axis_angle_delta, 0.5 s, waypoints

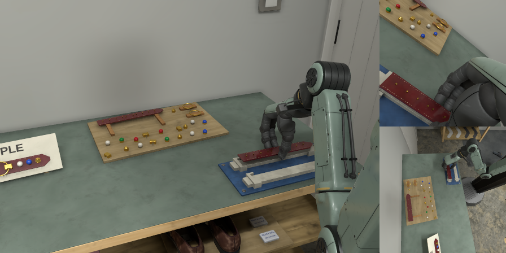R 469 -258 891, -1 0 -100, 94 -34 -1, 30, tips 19 31 149, 31 79 150, 8 80 150, -13 50 74. Base. Camera -10 431 1393, 68 -56 -48, -64 -77 -1

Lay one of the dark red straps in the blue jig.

position: 0.1 -0.1 -0.6; rotation: -0.77 0.63 -0.01 1.2; gripper: 1.4; thumb: 0.0 0.5 -0.1; index: -0.1 -0.2 -0.1; middle: 0.0 -0.3 -0.1; ring: 0.0 0.0 0.0
base: 0.0 0.0 0.0
